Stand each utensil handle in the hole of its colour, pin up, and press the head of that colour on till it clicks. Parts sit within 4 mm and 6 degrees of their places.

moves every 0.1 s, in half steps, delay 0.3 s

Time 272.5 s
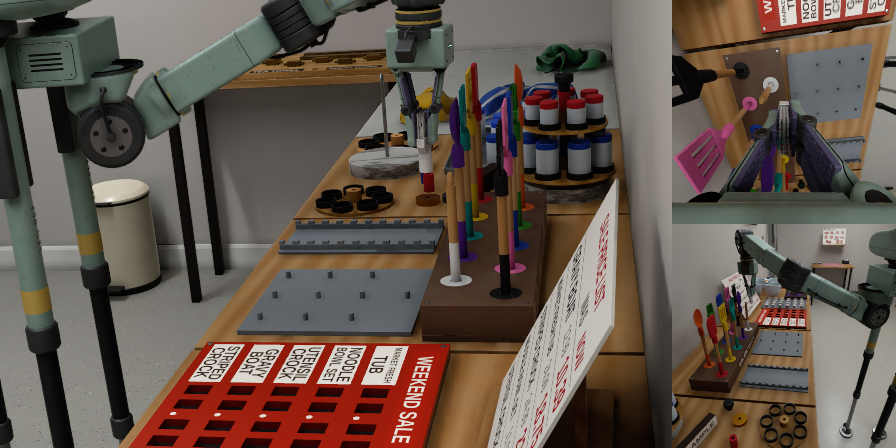C518 R527587635498600499404498527011e480555704

hold
R500502500500500498500
hold
hold
hold
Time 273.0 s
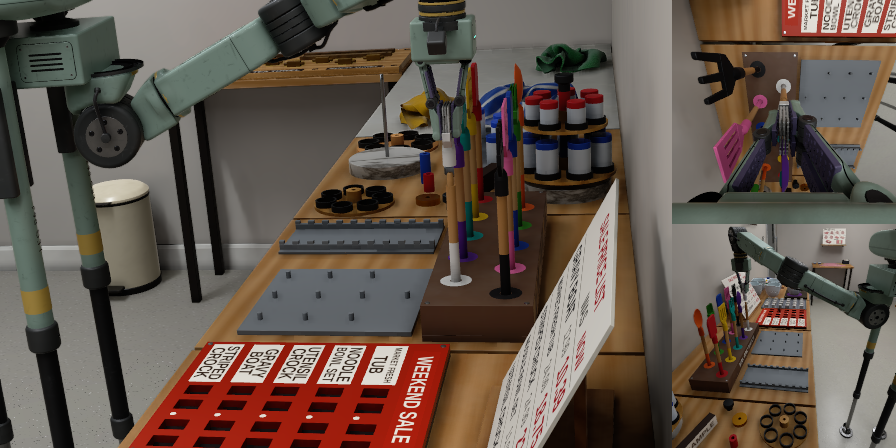C518 R532587633499600499402499521011e480555700

R502504500
R500510500
R500512500
R500512500
R500512500
R500514500
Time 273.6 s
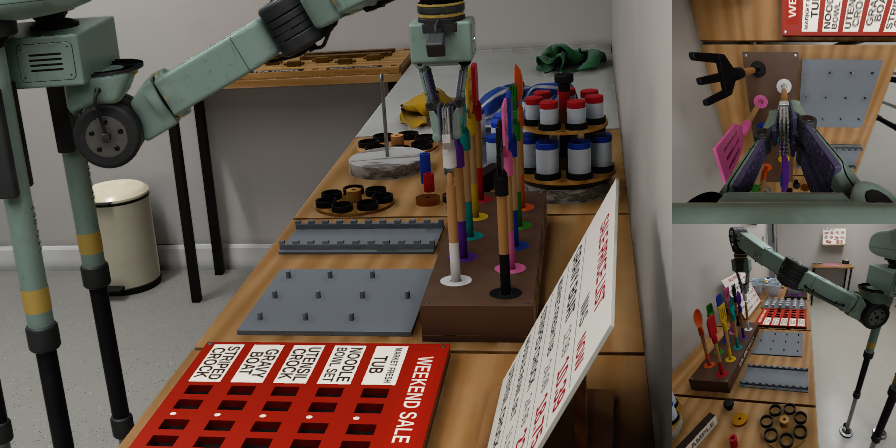C518 R532588633500600500402500521011e480556701

R500512500
R500512500
R500512500
R500514500
R500514500
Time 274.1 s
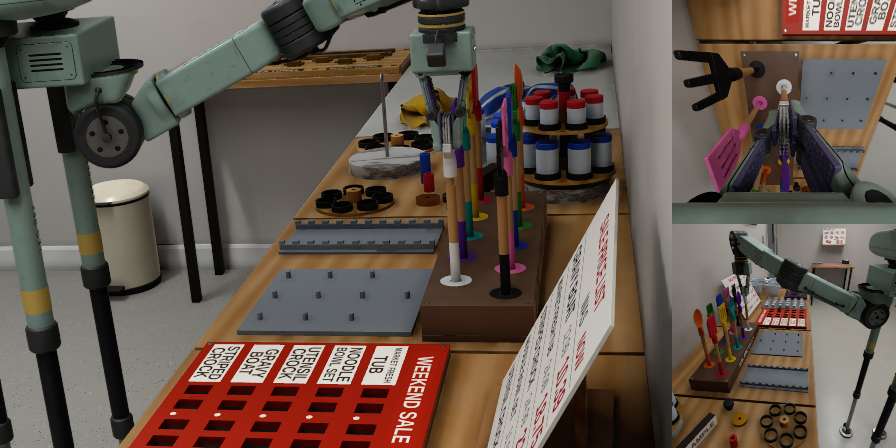C518 R532591633500600500402500521011e481557702

R500514500
R500516502
R502520502
R502522500
R502522500
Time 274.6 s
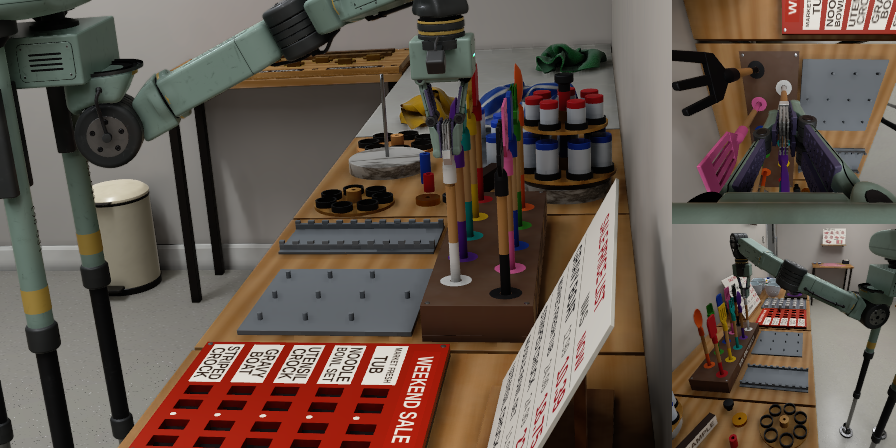C518 R532593632500600499402500521011e481558703

R502526500
R502502500
R504502500
hold
hold
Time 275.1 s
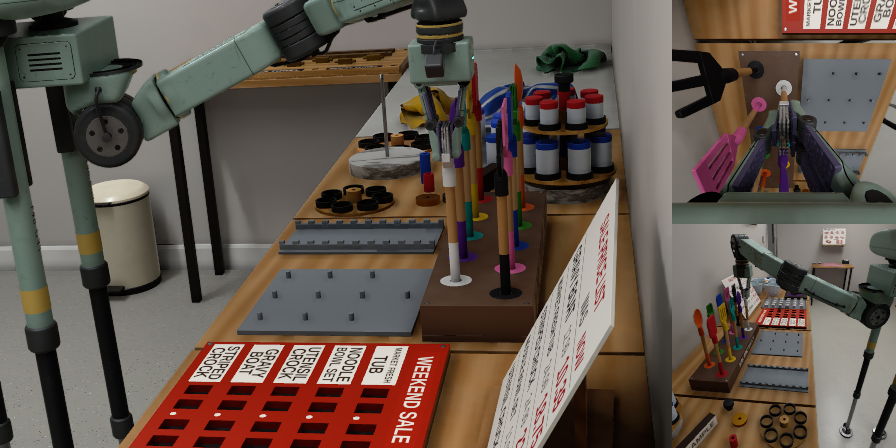C518 R531594633500600499402501521011e481558704

hold
hold
R500502500500500500518
hold
hold
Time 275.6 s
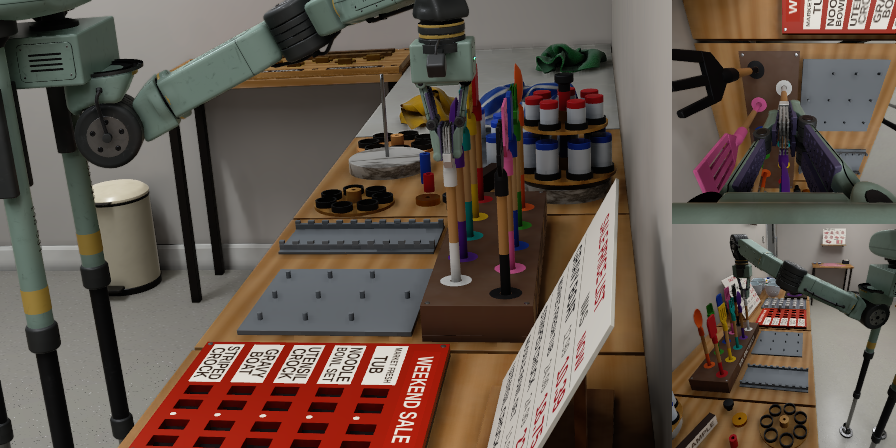C518 R532594633500600499402500521011e481558704

hold
hold
hold
R500498500
R500486500
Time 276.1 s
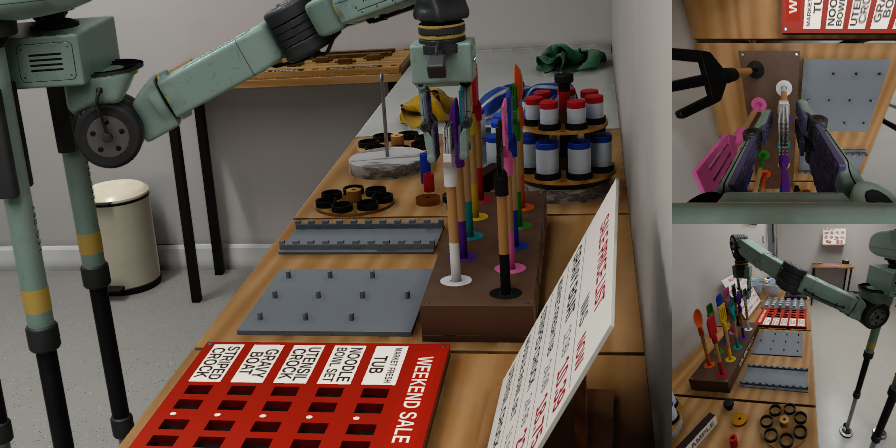C518 R532595633500600499402500521029e481558704

R500468500
R500440500
R496422500500504498500
R478428504499520490500
R463446511499538482500
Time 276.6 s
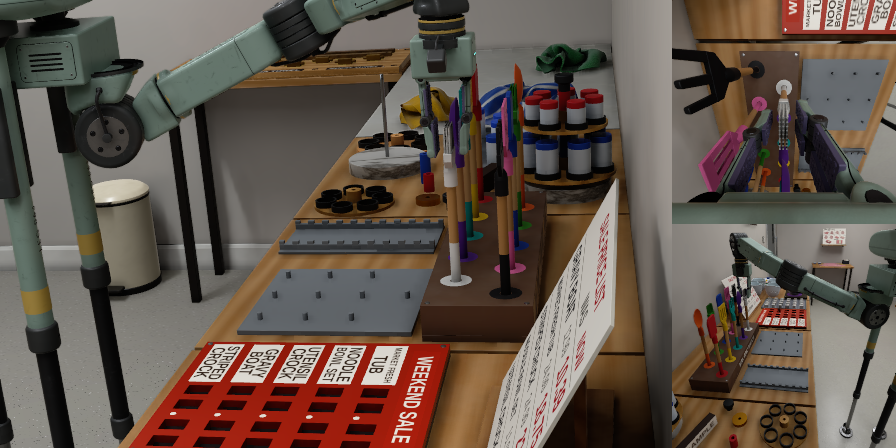C518 R532590633500600499402500521029e480556701

R452470530500554476500
R449488548504560474500e488494611
R457498563506562471500e493514615
R463498573508564471495e485520617
R470498581512564469500e475516614
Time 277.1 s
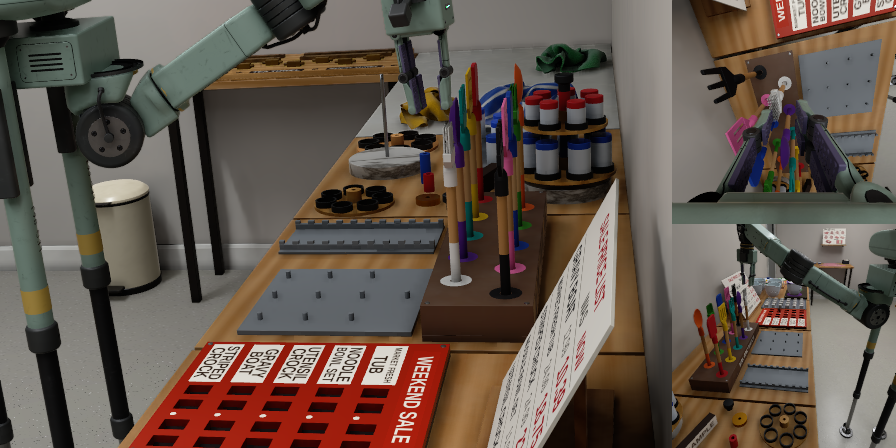C518 R524576637513599497413513548029e476549715

R474498582516562469500
R476498580520562468500
R476498582524560468500
R478498580526556470500
R478498580528554468500
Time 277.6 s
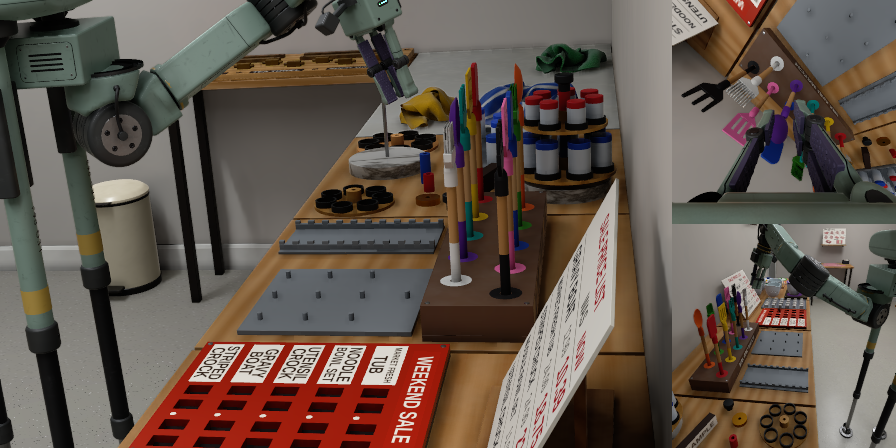C518 R516576656538592492458525587024e470553745

R481498572528550470500
R485498563526542474500
R490500547519528483500
R492500531511516489500
R497500514506508496500
